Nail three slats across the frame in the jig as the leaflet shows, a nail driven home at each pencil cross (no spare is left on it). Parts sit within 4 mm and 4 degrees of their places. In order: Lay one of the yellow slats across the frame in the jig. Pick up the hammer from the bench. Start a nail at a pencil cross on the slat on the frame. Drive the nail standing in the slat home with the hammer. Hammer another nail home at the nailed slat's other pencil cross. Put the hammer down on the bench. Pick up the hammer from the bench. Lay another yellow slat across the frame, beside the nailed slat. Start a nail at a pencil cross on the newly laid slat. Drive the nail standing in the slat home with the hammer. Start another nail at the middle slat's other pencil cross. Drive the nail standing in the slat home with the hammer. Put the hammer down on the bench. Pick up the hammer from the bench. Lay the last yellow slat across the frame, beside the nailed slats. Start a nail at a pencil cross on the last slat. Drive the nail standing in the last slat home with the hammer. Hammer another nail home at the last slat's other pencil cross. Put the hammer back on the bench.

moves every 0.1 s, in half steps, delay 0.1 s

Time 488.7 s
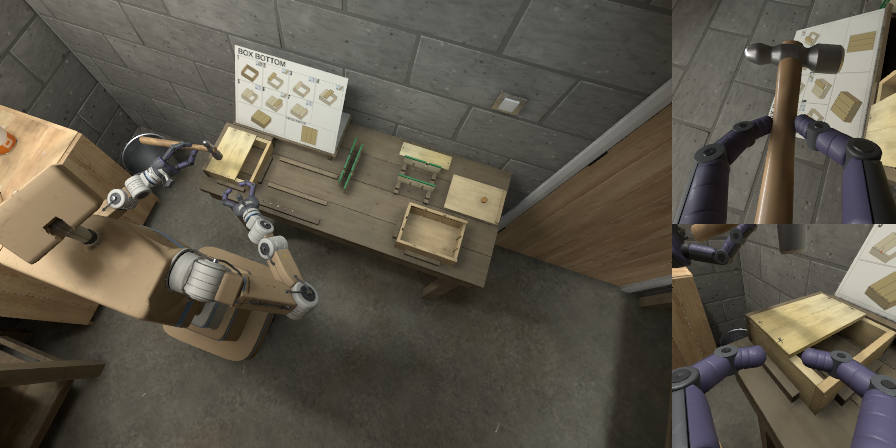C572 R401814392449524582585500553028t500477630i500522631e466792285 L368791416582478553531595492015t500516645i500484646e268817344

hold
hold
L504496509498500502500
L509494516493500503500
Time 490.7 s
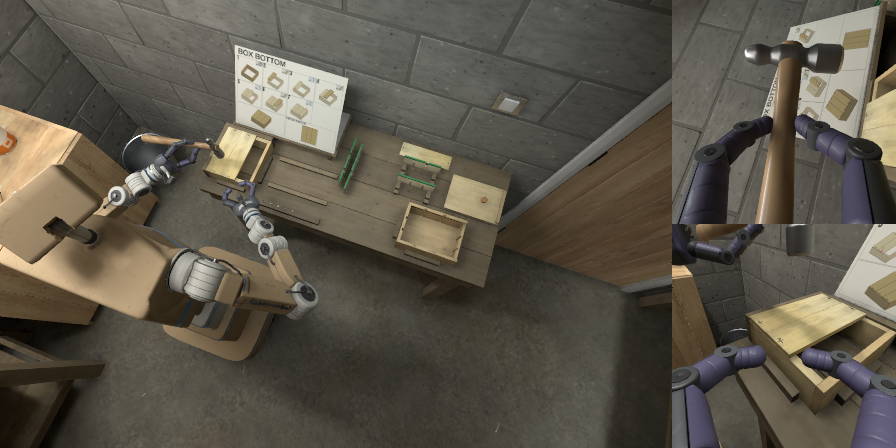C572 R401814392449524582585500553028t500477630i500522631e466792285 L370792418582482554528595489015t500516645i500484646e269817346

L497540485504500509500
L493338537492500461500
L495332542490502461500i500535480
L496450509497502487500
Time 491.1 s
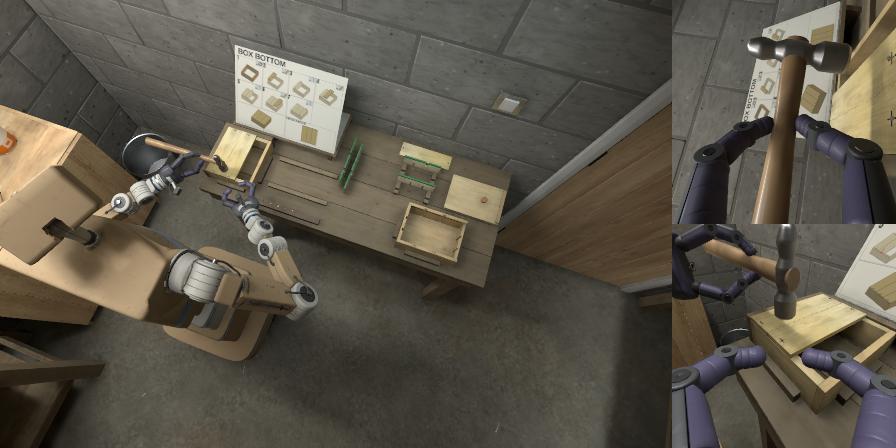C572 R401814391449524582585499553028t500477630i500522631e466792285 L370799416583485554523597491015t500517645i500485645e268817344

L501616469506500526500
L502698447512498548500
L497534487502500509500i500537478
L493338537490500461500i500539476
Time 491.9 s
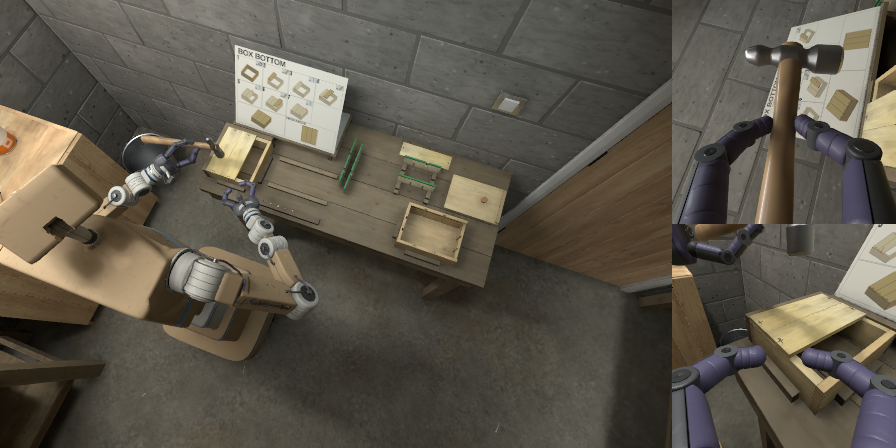C572 R401814392449524582585500553028t500477630i500522631e466792285 L370792418583482553528595489015t500516645i500484646e269817345

L497538487502500509500
L493336539490500461500
L495330542491500459500i500535479
L497430514
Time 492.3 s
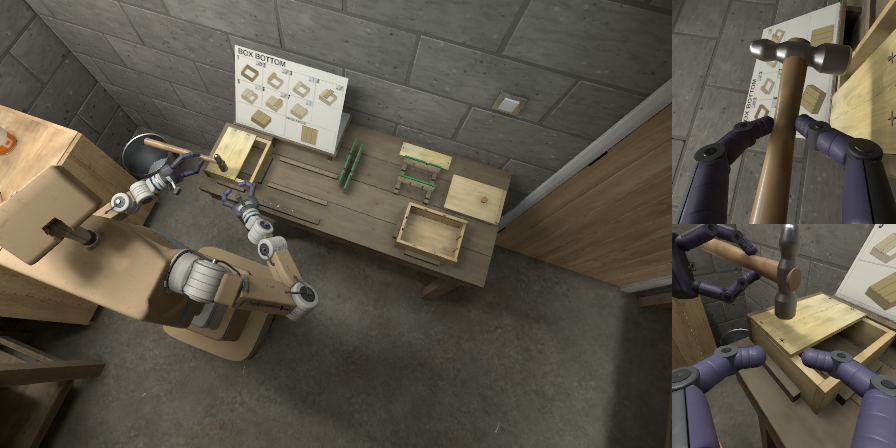C572 R401814391449524582585499553028t500477630i500522631e466792285 L370798417583485553523597490015t500517645i500485646e268817344

L496484499
hold
hold
hold
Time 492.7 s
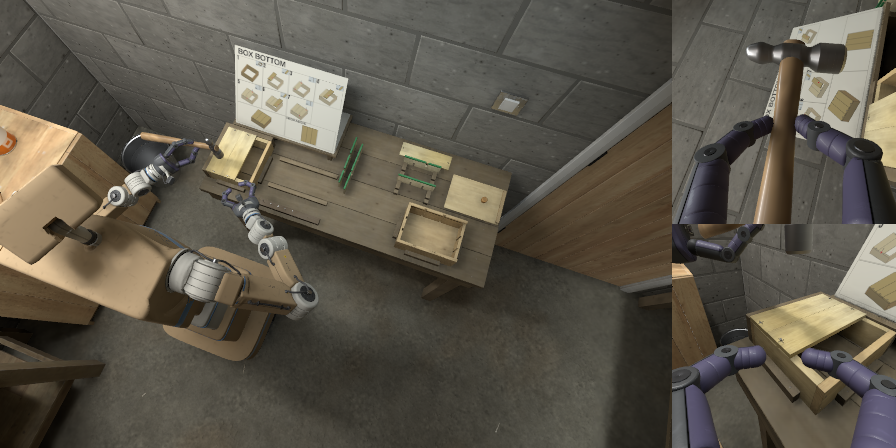C572 R401814391449524582585500553028t500477630i500522631e466792285 L370790418582481554530595489015t500517645i500485646e269817345

L495496495503500495500
L492496488506498493500
L494496490503498495500
L498516491502500500500
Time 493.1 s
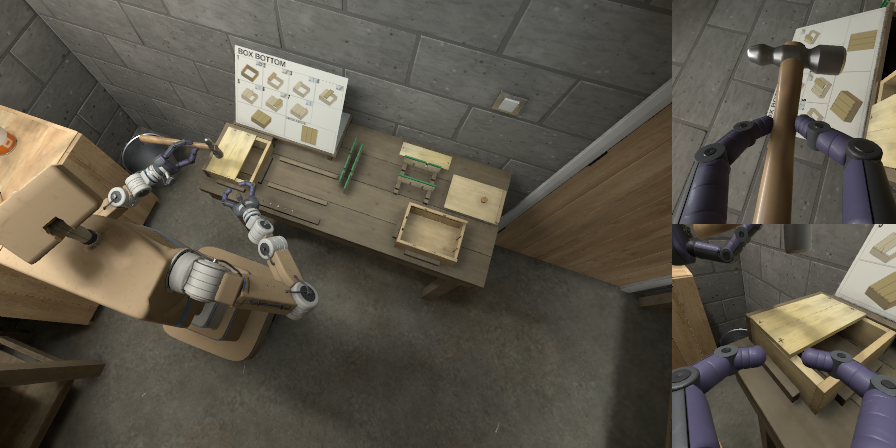C572 R401814391449524582585500553028t500477630i500522631e466792285 L369790417581478554532594491015t500517645i500485646e269817344

L505626468505500530500
L510700449509500549500
L499538487502500509500
L491336539492502461500t500474487i500538477e514502538
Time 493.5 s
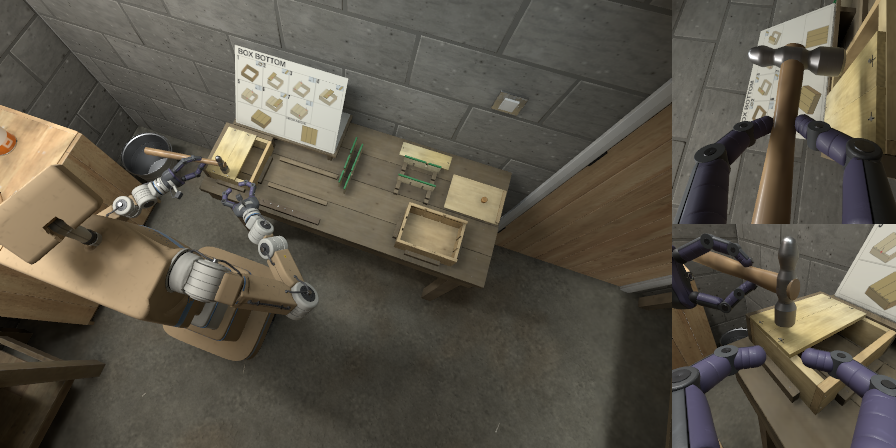C572 R401814391449524582585500553028t500477630i500522631e466792285 L370814411584491553513599495015t500516645i500483646e266816339

L491328541493502459500
L494454507498500489500
L503614470504498528500
L506698446508500547500
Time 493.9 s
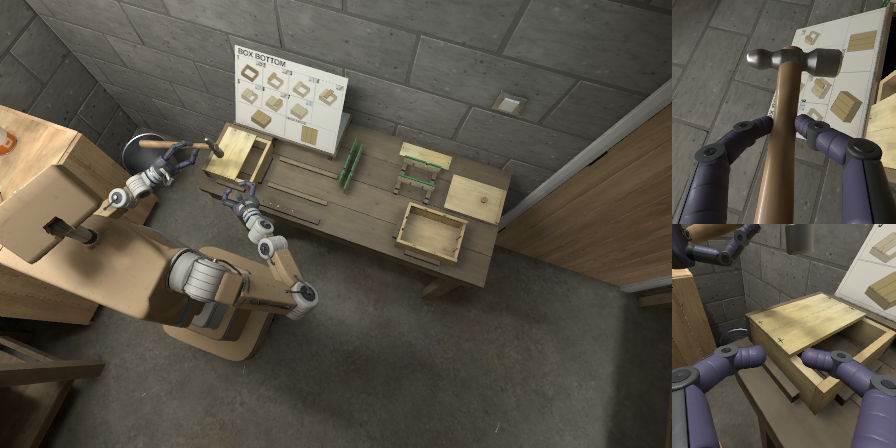C572 R401814392449524582585500553028t500477630i500522631e466792285 L369792417582478553531595492015t500517645i500485646e268817344

L497538485502500509500
L491336539495500460500
L493332541495502460500t500471485i500535479
L496454507498502489500
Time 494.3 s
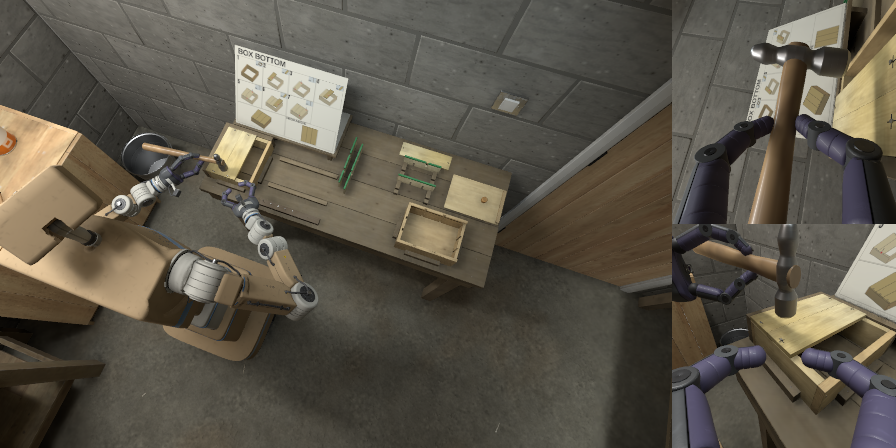C572 R401814391449524582585499553028t500477630i500522631e466792285 L369798415582481554526596493016t500517646i500485646e268817342

L503614468504500528500
L506698446510500547500
L497542485502500509500
L491336541492500461500t500474486i500538476
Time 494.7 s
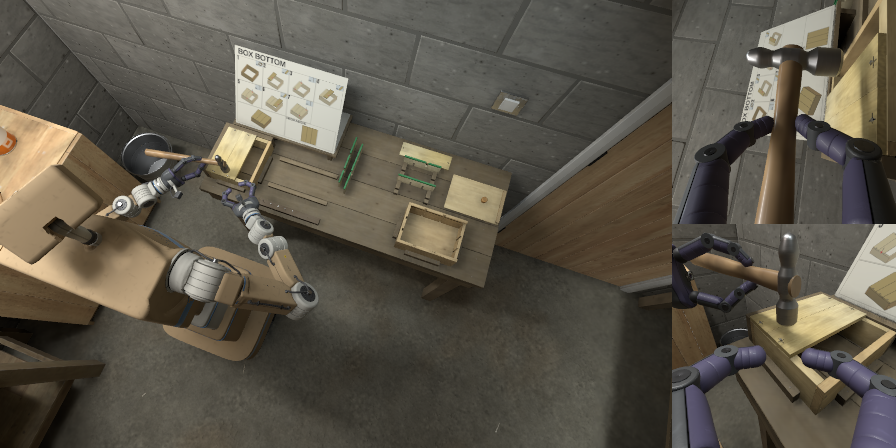C572 R401814391449524582585500553028t500477630i500522631e466792285 L370814411585491553513599495016t500516645i500484646e266816340

L492328543493500459500
L496448507499500487500
L503614468506500528500
L506698448510500547500
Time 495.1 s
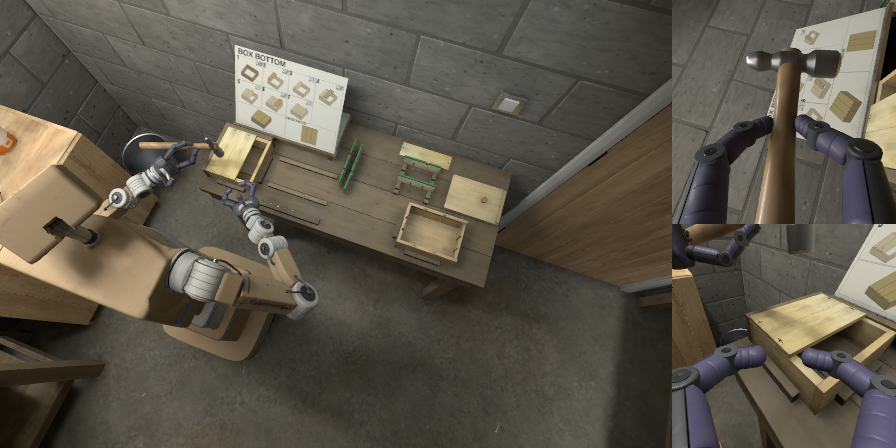C572 R401814392449524582585500553028t500477630i500522631e466792285 L369792417582478553531595492015t500517645i500485646e269817343

L497544485502500509500
L489336539493500459500
L491332541492500461500t500471485i500534479
L496448509499500487500
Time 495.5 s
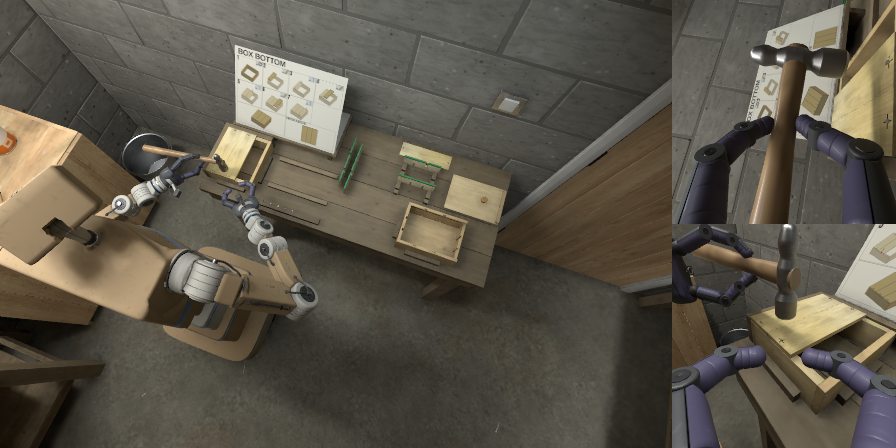C572 R401814391449524582585499553028t500477630i500522631e466792285 L369799415583482553526596493015t500517645i500485646e268817342

L503614468506500528500
L506698446509500549500
L499534487503500507500
L491334539493500459500t500474487i500537478e516502537
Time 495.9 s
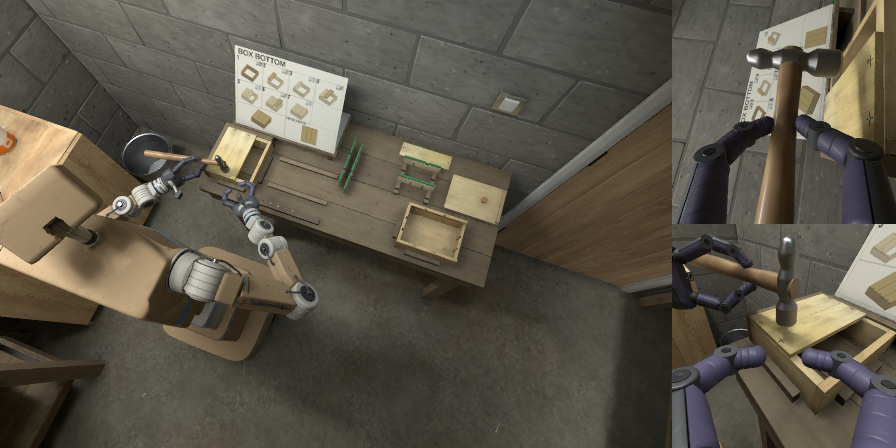C572 R401814391449524582585500553028t500477630i500522631e466792285 L370815411584492553513599495016t500516645i500484646e266816339

L491334541492500461500e518502539
L494452509499500487500i500538477e506500512
L503616468506500526500e483498476
L508698446509500549500
